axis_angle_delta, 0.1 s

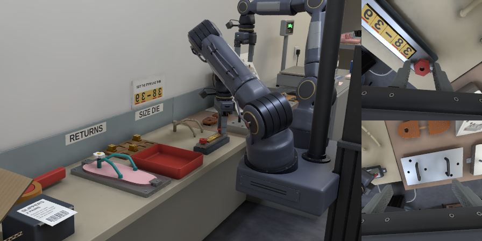R 443 -365 1101, 0 0 -100, 0 -100 0, 110. L 399 -135 853, -1 0 -100, 72 -70 -1, 41. Camera -426 1311 1351, 56 -78 -27, -81 -59 4

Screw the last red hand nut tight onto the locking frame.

right position: 0.0 0.0 0.0; rotation: -0.58 -0.81 0.05 0.1
left position: 0.0 0.0 0.0; rotation: 0.01 0.00 1.00 13.0; gripper: 0.1
